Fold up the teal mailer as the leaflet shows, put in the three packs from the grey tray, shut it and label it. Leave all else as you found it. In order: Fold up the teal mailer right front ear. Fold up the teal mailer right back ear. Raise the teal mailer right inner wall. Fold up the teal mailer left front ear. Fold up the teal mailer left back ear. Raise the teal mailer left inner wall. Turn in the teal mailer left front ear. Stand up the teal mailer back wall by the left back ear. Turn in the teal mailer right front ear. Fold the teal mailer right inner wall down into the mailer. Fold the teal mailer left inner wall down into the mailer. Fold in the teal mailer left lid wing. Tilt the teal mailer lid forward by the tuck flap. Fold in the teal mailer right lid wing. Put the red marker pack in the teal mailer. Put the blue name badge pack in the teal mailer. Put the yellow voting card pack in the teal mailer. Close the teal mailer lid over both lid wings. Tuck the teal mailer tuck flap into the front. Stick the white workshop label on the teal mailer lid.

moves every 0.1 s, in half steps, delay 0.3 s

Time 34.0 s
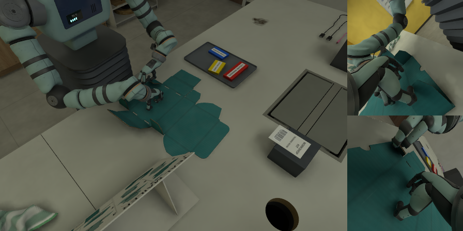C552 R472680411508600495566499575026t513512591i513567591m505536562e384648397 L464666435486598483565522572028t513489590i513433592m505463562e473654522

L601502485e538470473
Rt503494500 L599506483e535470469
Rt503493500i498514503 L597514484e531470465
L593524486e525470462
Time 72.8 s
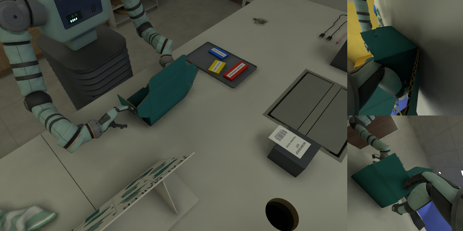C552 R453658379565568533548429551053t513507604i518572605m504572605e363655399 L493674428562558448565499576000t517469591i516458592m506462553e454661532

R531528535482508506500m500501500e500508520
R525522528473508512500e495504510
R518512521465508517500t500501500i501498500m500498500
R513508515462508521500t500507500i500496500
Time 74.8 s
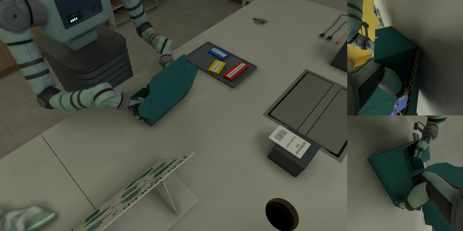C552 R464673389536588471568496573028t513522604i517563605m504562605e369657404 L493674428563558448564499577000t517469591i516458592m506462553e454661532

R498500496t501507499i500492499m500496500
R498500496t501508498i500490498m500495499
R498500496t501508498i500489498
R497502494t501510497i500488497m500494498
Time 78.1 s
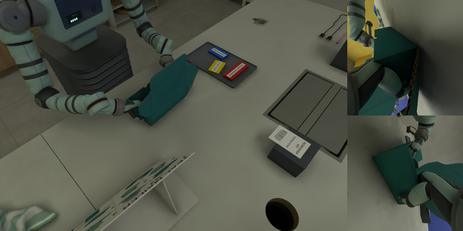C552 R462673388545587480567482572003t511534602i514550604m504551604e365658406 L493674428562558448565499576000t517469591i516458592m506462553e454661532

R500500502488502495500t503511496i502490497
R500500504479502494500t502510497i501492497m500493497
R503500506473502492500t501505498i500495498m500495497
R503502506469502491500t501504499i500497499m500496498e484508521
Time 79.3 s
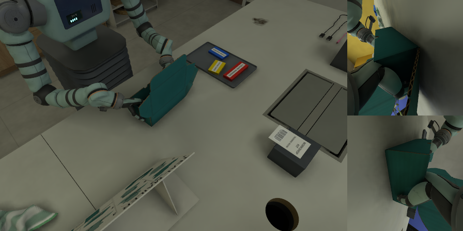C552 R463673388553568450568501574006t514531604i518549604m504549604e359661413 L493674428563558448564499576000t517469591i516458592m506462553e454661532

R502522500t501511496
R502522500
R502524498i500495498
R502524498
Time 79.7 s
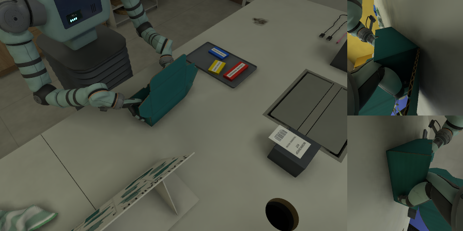C552 R463674388552569450568501573005t512531604i517548604m504549604e360661413 L493674428563558448564499577000t517469591i516458592m506462553e454661532

R502524498
hold
hold
hold
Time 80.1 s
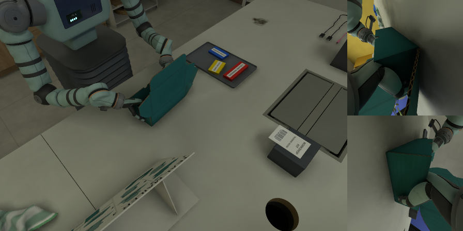C552 R463675388551570450569501573005t510531604i517548604m504549604e360661413 L493674428563558448564499577000t517469591i516458592m506462553e454661532

hold
R502508496t502507498i500498499m500499499 Lt500490494i502510493
R502494496t500501500i500499500m500499500 Lt500498499i500502499
R502488498t500499500i500501500m500501500 Lt500501500i500499500
R502484500i500499500 Lt500502500i500498500
R496478502t499499500i500500499m500501500 Lt500502500i500498501
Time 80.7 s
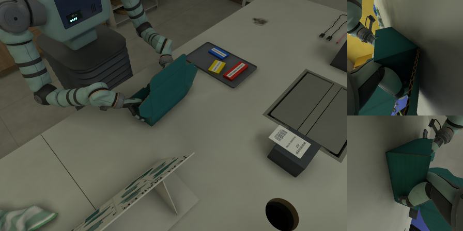C552 R463674388551570450568502573006t511530604i517549604m504550604e360661413 L493675428563559449564499577000t517469591i516458592m506462553e454662532

R491470509t499498500i500501500m500501500 Lt500503500i500497501
R483452517t500492500i500507500m500507500e496500504 Lt499507500i499490500m500501503
R484436527502500502500t501487500i500516500m500513500e506498501 L500510500t498511500i499489499m500501506
R505444536513500515500t502483500i500518500m500516500e543492484 L500498502496502496500t497511500m500502506
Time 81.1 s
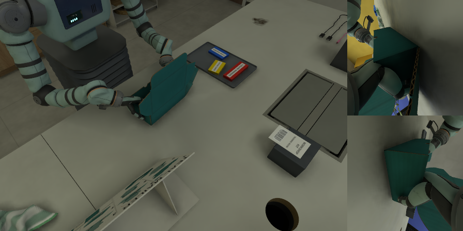C552 R462669389553567449568502573009t510529604i517551604m504551605e359661412 L493674428562558448565499576000t517472591i516455593m506462553e454661532

R530464540526500528500i500512500e577480465 L502484502500504502500t497508500m500501506
R547484538535500537500e589462442 L502464502505504510500
R553502536537500539500e590456448 L498446502510504517500t499499500i499500500m500499503
R543534528529500532500i500500501e562470473 L497438506514504521500t501494500
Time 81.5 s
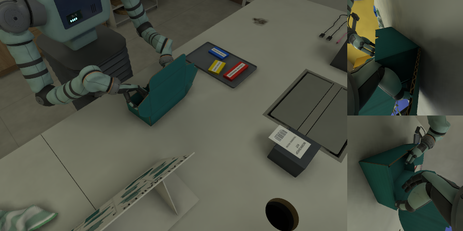C552 R461660395548575454568501573038t512515604i517566605m504565605e363660411 L493674428562559448565498576015t515482591i515445592m506464559e454661532

R528558522520500518500e527484484 L499436510514504525500t501492499
R513564511509500507500e500496498 L506430518513504535500
R502560502502500502500e491508511 L513426529510504545500
R498544502 L536438547504506542500t500499500
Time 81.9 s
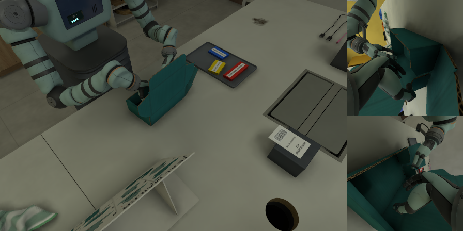C552 R471664402526593474568502574046t512510604i517569605m504568605e380653402 L493663429551572453567501574014t514481591i514445592m506463562e463659529

R498528502 L559458559497506534500e547464536
R498518500 L572472564493506531500t500500501e529470538
R496516500 L576482566490506527500e525472536
R498516498i501501500 L571488558492506523500e525474530
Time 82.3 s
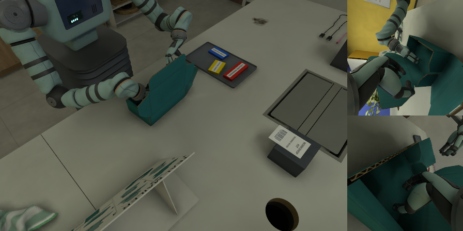C552 R473676403524594477568501574046t512510604i517568605m504568605e379654403 L500649439523586455567520571010t514476590i514445592m506463562e481648532

Ri502502500 L564490549494504521500e524476520
L547490536495502514500
Ri502503501 L526492522497502508500
Ri503503501 L511496509
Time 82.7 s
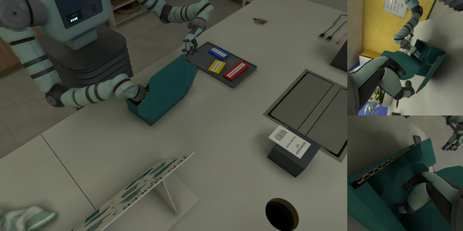C552 R473677404526594477568499574045t512510604i515567605m504568605e378654403 L515646452504586449565537567010t514476591i514445592m506463562e487642539

hold
Ri503504501
Ri503504501 L498498498500500500500
Ri504504502
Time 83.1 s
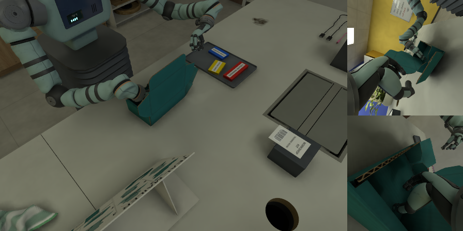C552 R473677404526594478568499574045t512510604i516568605m504568605e378654403 L519645455501585447564540565010t514476591i514445592m506463562e488640540

Lt500502503i500496504m499500503
Ri504505501 Lt500511511i500486512m499499518
Ri505505501 Lt500524514i501474513m498481536
Lt501528509i502474507m498454538
Lt499523502i504481500m499455524
Ri505506500 Lm500465507
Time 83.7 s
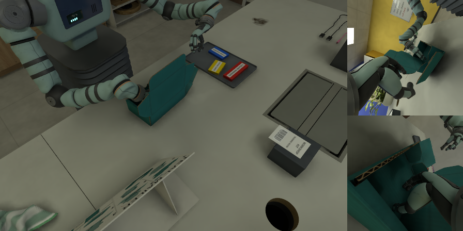C552 R473677403526594478568499574045t512510604i517568605m504568605e378654403 L519645455501585447564540565029t514487601i514430604m504462581e488641540

Lt498506499m500483500
hold
L500498500m500497500
Ri505506501 L500500500t500497501i500506501m500503500
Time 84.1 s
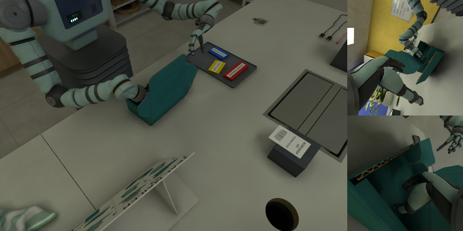C552 R473677403526594478568499574046t512510604i517568605m504568605e378654403 L519645455501585447564540565080t513510604i518411604m503413605e488641540

L504508502501502506500t500491501i500512501m500509500
L510518505501504512500t500486501i500515501m500512500
L517538509504506522500t500487500i500512500m500512500
L519556506504508528500t500490500i500510500m500512500
L509562493504504518500t500496500i500505500m500510500
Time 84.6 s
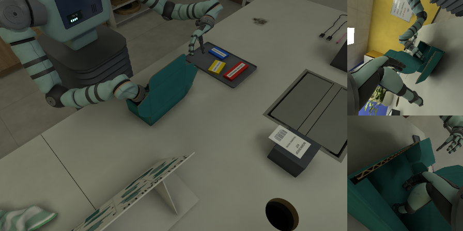C552 R473677403526594478568499573046t512510604i518568605m504568605e378654403 L519646455499585447564541565079t513507604i518417605m503414605e488640540

Ri505507500 L494562480503502506500t500494500i500504500m500505500
L490544481m500500499
L490524483500500500500t500489499i500506499m500501499
L482498479492498505500t499500500i500498500m500499500
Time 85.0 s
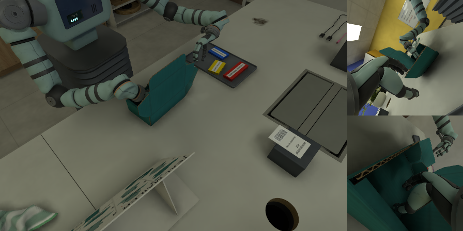C552 R473676403526594478568499573045t512510604i518568605m504568605e378654403 L522659455482585450559550563050t513493605i518431605m503430605e489641534

Ri505507501 L471476470485496509500t500504500i500495500m500498500
L458468457479496514500t500507500
L449474446475498518500t500503500i500498500m500499500
L445486441477498516500t500504500i500497500m500497500
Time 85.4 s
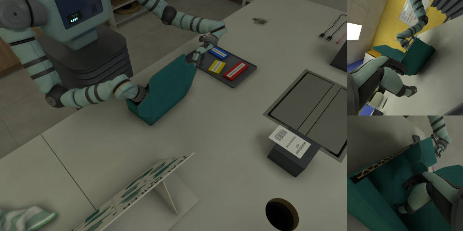C552 R473677403526594478568499573046t512510604i518568605m504568605e378654403 L518663450480582446557554562043t513487604i518433605m503431605e486644531

L443498441483496512500i500498500
L447512444490496505500t500505500i500496500m500494500e455530462
L454522450496496498500t500502500m500498500
Ri505508501 L462528459501494490500t500503500i500495500m500498500
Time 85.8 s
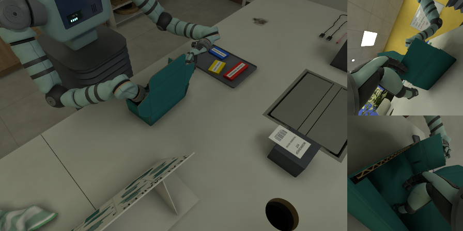C552 R473676403526594478568499573046t512510604i518568605m504568605e378654403 L507658438473570433549570553052t513493605i518429605m503428605e478651525

L469528467506492481500t500501500
L476522474514492473500t500501500
Ri505508500 L484512481519492468500t500499500i500502500m500502500
L489508487523494466500t500494500i500505500
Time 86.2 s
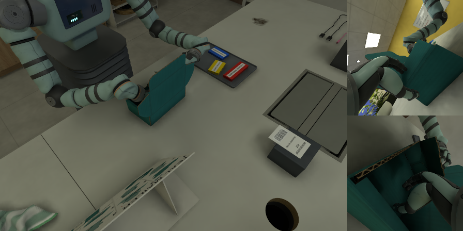C552 R473676403526594478568499573046t512510604i518568606m504568605e378654403 L498663428478569431549569553059t513496605i517424605m503425605e470656520

L493508493525494466500t500492500i500506500
L498508496523496470500t500493500i500506500m500503500
Ri505508500 L500508496522498474500t501494500i500505500m500504500
L500508496520498476500t501494499i500506500m500504500e507496489
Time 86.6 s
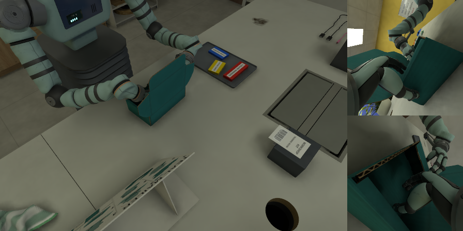C552 R473676403526594478568498573046t512510604i518569606m504568605e378654403 L495667424500581442560546565056t513494605i517425605m503426605e469656520

L500508498518500478500t500494499m500504500e503498490
L502510500514500481500t500494499i500505500m500503500
Ri505508500 L502512500511498485500t500494500i500505500m500504500
L502512502509500487500t500494500i500505500
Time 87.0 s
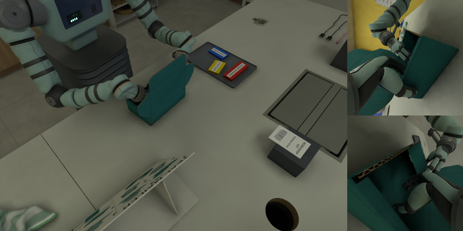C552 R473676403526594478568498573046t512510604i518569605m504568605e378654403 L495669424518588455566523571046t513489604i517430605m503430605e471655519

L502510504507500487500t501494500i500505500m500503500
L502510504507500489500t501493500i500506500m500503500
L502508504507500493500t501493499i500506500m500504500
Ri505507500 L504506504t501492499i500506500m500504500
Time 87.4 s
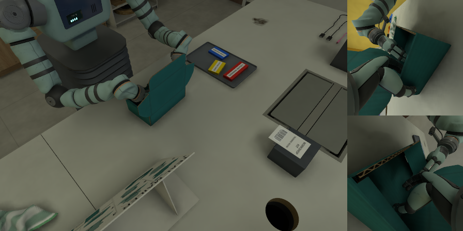C552 R473676403526594478568498573046t512510604i518569605m504568605e378654403 L496671425529588463568509573038t512485604i517434605m503434605e471655519

L504504504t501490498i500507499m500505499
L504504504500500500500t501490498i500508499m500504499
L504504504t501489498i500508498m500504499
L504502504t501489498i500508499m500504500
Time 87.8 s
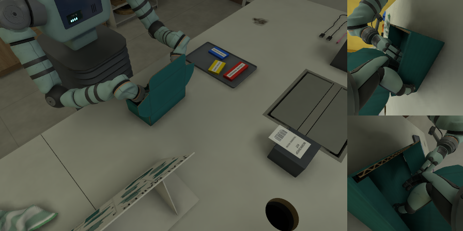C552 R473677403526594478568498573046t512510604i518569605m504568605e378654403 L496673425533588466568503573029t513480604i517438605m503438605e472654519

L504500504t502489497i500509498
L504500504t502488497i500510498m500504499
L504502504t502488497i500512497m500505499
L504502504t502487496i500513496m500506498
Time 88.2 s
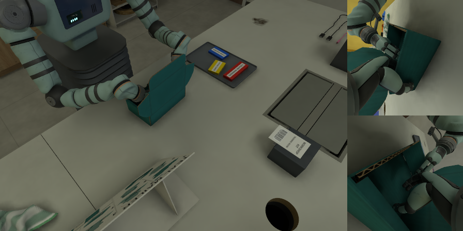C552 R473677403526594478568499573046t512510604i518569605m504568605e378654403 L497673426533588466568503573020t512475603i517441605m503443604e472654519

L504502504t502486496i500514496m500506498
L504502504t502485495m501507498
Ri505506501 Li500515496
L505500506496500504500t502484495i499516496
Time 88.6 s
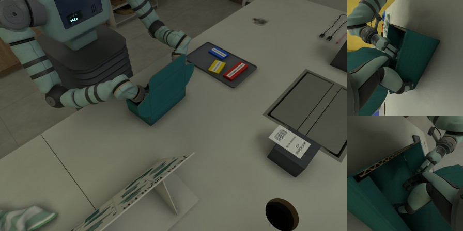C552 R472677403526594478568498573047t512510604i518570605m504568605e378654403 L497673426533588466568503573018t512473603i518442605m503443604e472654520

L505500506493500507500t503483494i499517495m500508497
Ri504505501 L504500504493500507500
L504500504493500507500t503481493i500517494m500509497
Ri504504501
L502498502498500502500t503480492i499519493
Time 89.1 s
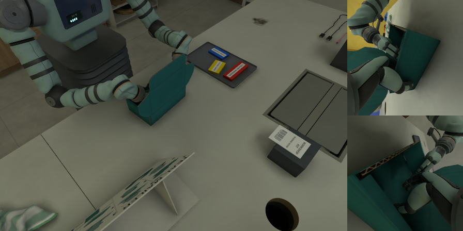C552 R472676403526594478568498573047t512510604i518570605m504568605e378654403 L498673427530588463568508573017t512473603i517442605m504444605e472655521

Lt504478491i499520493m500511496
Ri504504500 Lt503481492i499516494
Lt503483494i499512496m500507498
Lt503481492i499509496m500505498
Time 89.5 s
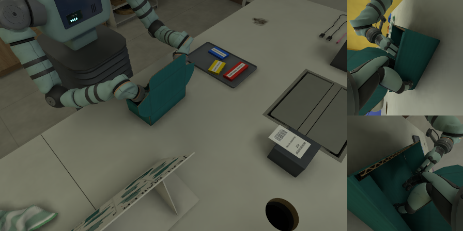C552 R473676403526594478568498573046t512510604i518569606m504568605e378654403 L498673427528587460568511573011t512471603i518447604m504446604e471655522

Lt504480491i499511496
L498498498498500498500t503483493i500509497m500504498
Ri504505500 L496498498497500494500t503484494m501506498
L496498498495500486500t503487495i500507497m501505498
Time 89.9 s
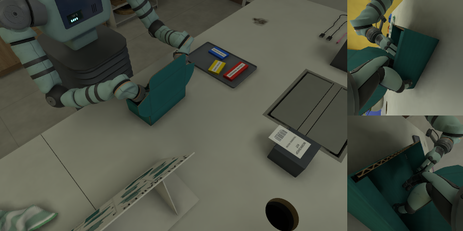C552 R473676403526594478568498574046t512510604i518569605m504568605e378654403 L498673427528587460568511573004t513468602i517452603m503451603e471655522

L496500498490498479500t503488496i499506498m500504499
L496500500490498475500t502490497i499505499e463518509
L494500501489500471500i499504499m500503499
L496502500490500473500t502491497
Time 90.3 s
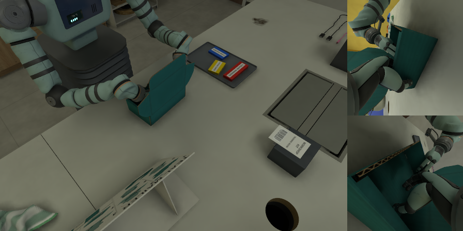C552 R473677403526594478568498573046t512510604i518569605m504568605e378654403 L498673427535584458568508573005t513469603i518452603m504451603e468657523

L498502500490498477500
L498500500492498483500t501489497m500504499
L498500500495500490500t501490497i500505498
L500506500497500494500
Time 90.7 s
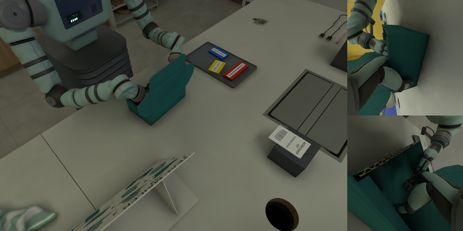C552 R473677403526594478568498573046t512510604i518570605m504568605e378654403 L498673428550572452568501573005t513469603i517452604m504451604e461660526

Ri504503501 L500512500
L500516500i500504499
L500520500t501489496i500505499m500502499
L502522500
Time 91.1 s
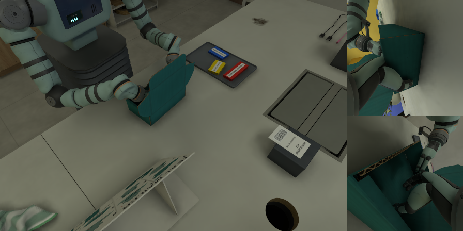C552 R473677403526594478568499573047t512510604i518570605m504568605e378654403 L498673427555567451568498574005t513469604i517452604m503452604e459660526

L502522500
Ri504502501 L502524500
hold
Ri505502501 L504524500
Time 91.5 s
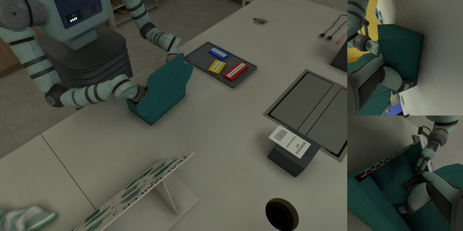C552 R472677403526594478568498573047t512510604i517570605m504568605e379654403 L498674428555568452567498574005t511470604i518452604m503452604e459660526

hold
hold
Ri505501501
hold
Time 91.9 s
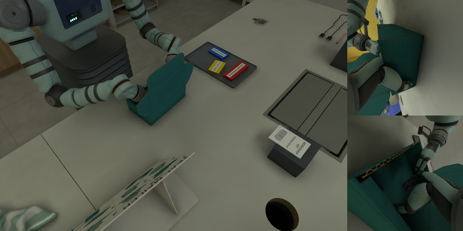C552 R472676403526594478568498573047t512510604i517570606m504568605e379654403 L497675428554569453567498574005t510470604i518453604m503452604e460660526

Ri505501500
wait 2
Ri505500500 L504508502t503491498i500503499m500501500e487504507
L504492502t501497499i500501500e491502507
L502488502t500501500i500500499m500500499
Ri505500501 L500484502t499500500i500501500m500501500
L496476504t499501500i500500499m500500499
